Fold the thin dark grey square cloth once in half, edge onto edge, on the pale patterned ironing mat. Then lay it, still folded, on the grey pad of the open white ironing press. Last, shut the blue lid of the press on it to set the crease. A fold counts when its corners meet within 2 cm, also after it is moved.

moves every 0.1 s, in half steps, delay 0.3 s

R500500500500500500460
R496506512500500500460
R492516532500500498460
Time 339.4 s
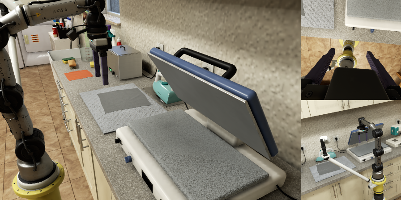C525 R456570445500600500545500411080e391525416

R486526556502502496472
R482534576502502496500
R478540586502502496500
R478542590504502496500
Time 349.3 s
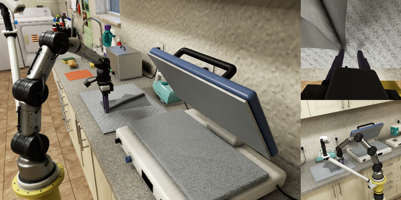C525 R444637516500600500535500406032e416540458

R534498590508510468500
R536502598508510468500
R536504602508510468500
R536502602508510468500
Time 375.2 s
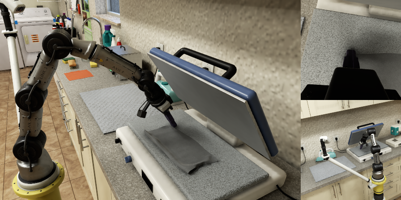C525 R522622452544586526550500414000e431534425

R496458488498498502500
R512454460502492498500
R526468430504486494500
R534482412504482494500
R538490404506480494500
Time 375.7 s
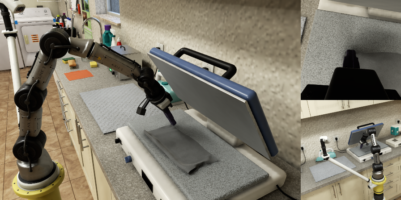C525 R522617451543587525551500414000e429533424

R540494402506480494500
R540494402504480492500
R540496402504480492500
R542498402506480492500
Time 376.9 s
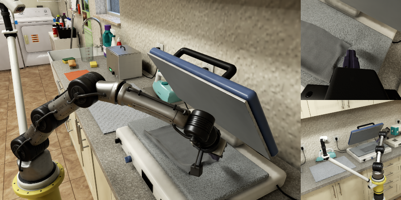C525 R549614391537577552581500441000e460558389

hold
hold
R492494520500504500500
R480486542498508502500
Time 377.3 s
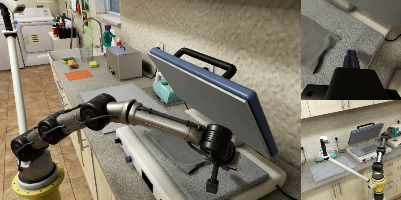C525 R553616385535577554584500445000e466568383

R470478564496512502500
R462480580496514504500
R458484590496518504500
R458494592494520506500
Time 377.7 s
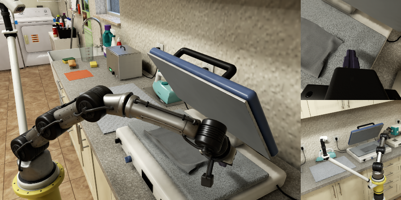C525 R551615389537577552582500442000e462561387

R460500592494522506500
R460506594496522506500
R460506594496522506500
R460506592496522508500
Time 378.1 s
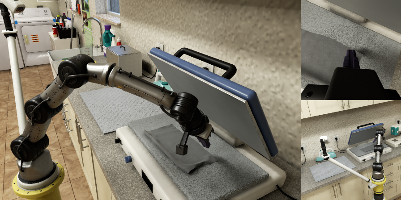C525 R542611408541580544573500432000e449545402

R460506594496522508500
R460508592494520506500
R464510584496520506500
R468516574498518506500
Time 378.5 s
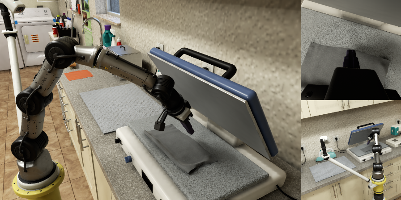C525 R533613429544583534560501420000e437537414

R478524552498510504500
R488530528500504502500
R494530514
R494528510
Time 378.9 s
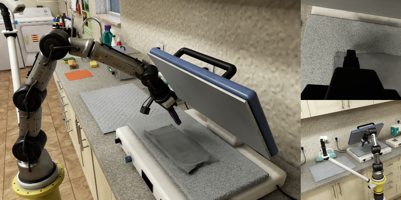C525 R525615448545586524548500412000e430534423

R490516504500498500500
R486506502500494500500
R484506500500494502500
R484506500500494502500
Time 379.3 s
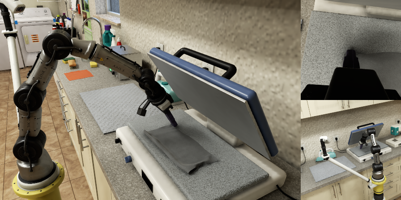C525 R523622452544587523546500411000e431534425

R488506500
hold
hold
hold
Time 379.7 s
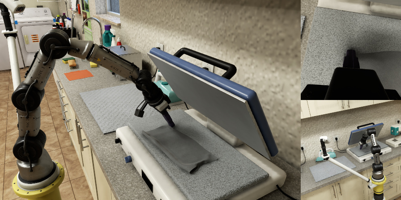C525 R520622453544586525550500413000e429534425

R490484494500500502540
R480460490500502502540
R480444484504506500540
R478442480508514500531
R476442476514522500500
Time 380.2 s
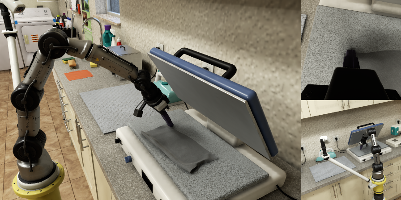C525 R519621452543587525550500413000e428533424

R476444474516528502500
R478444472518532502500
R478444472518532500500
R478444470518532500500
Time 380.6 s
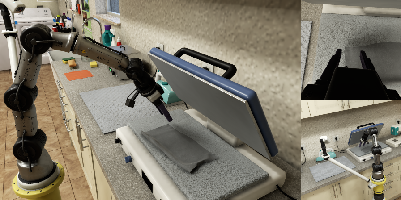C525 R514608448546585526541506409046e417529421

R476442470518530502500
R476444470518530502500
R476444472518532500500
R476444470518532500500
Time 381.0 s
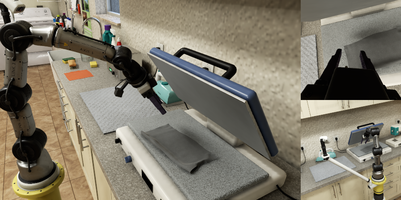C525 R509595442552582526517519403046e406527419

R478444470518530500500
R478444472518530500500
R480444474518532502500
R486446476518532502500
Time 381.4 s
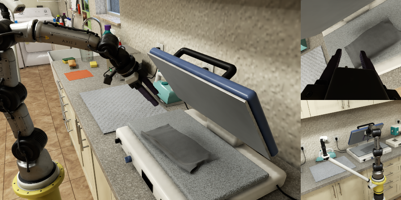C525 R503583435557578524494533406046e395526418

R492448478518532500500
R500436478518532500500
R508420478518530502500
R518410480518530502500
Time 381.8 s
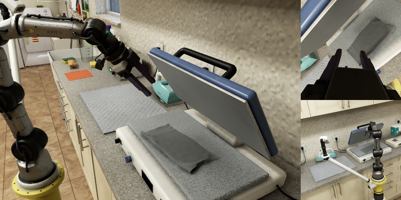C525 R499570429562576520472546416046e387526418

R526410484518532500500
R534416488518532500500
R542424494518530500500
R556440500516528500500
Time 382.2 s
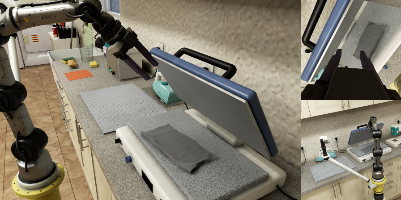C525 R501553424566574515453556432046e389526418

R570460508514524500500
R586486518512520498500
R592506524508516498500
R576514522506510500500
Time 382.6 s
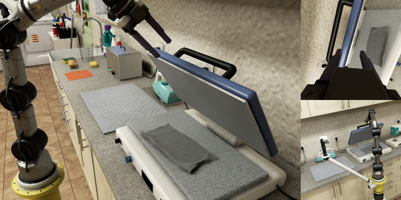C525 R510537423568573509439563452046e403525418

R554512516504508500500
R528506508502504498500
hold
hold
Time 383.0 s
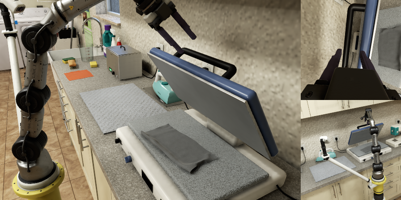C525 R528536427569572506434566465046e423529420

R500500500
R504502500
R516516502
R530532502
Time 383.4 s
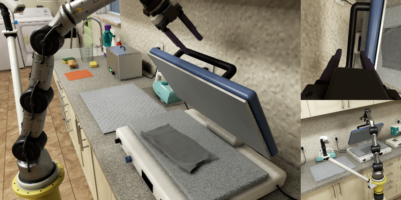C525 R532537428569572505433567467046e426530420

R542544504
R546548504
R540544504
R532534502
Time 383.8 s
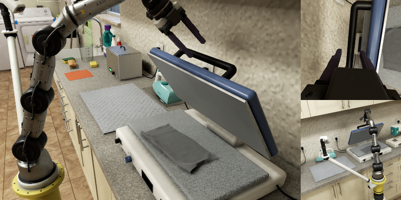C525 R535541429569572505433567467046e428531421

R518520502
R506506500
hold
hold
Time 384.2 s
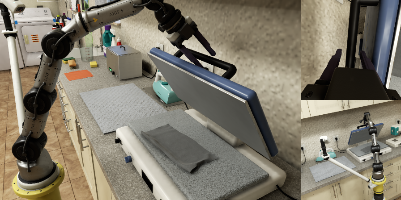C525 R544550429569572505433567467046e433533421

R500498500500500500492
hold
R500500500500500500492
R500500500500500500492
R500500500500500500492
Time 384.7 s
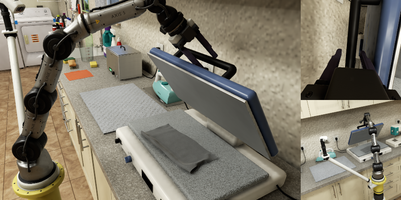C525 R545551430569572505433567467042e434533421

R500500500500500500492
R500500500500500500492
R500500500500500500492
hold
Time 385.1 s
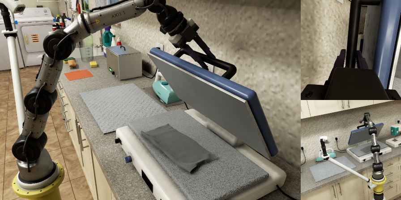C525 R545551430569572505434567467026e434533421

hold
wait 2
R484510492502500498500
R464524482
R446540474502500498500
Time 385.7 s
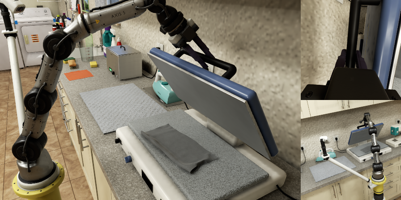C525 R545551429569572505433567467022e434533421

R438550470500500500500
R436560468500500500500
R438568470500500500500
R442572472500500502500
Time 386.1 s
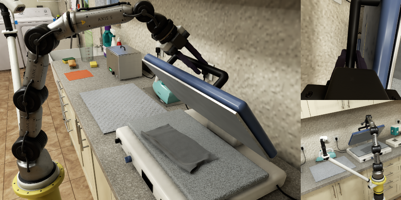C525 R537555426573569507437570468022e423529419

R448578474500500502500
R452582478500500502500
R456584480500500502500
R462588482500498502500e480496500
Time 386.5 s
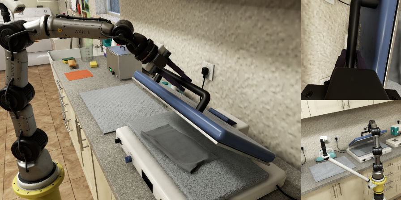C525 R525567420575566508439573469022e407527418

R466590484502498500500
R470590488
R476586490500500502500
R482570492500500502500
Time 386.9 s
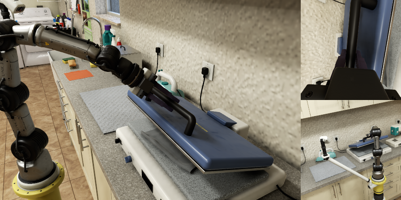C525 R516583415577563509441575471022e398526418

R488556494
R490546496500500502500
R492542498
R494540498
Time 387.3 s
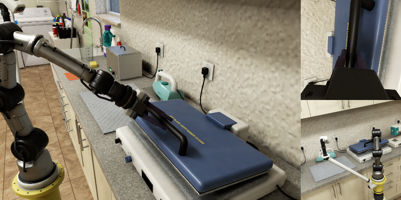C525 R512597413578562510443577472022e398528418

R494538498500500502500
R496528498
hold
hold
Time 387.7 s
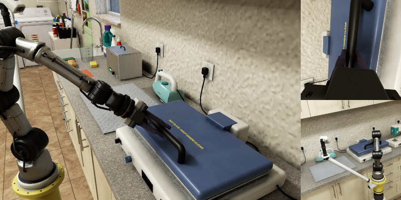C525 R511604413579561510444578472022e398531418

R498510500498500504528
R496502500
R482484498500500504500
R466466496
R456446494
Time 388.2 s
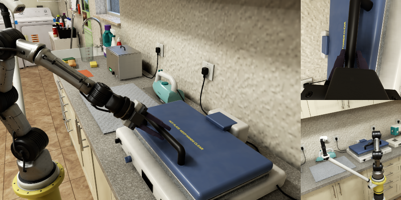C525 R511605413578561509443577472033e398532418

R454428494
R462416496
R474414496
R484428496
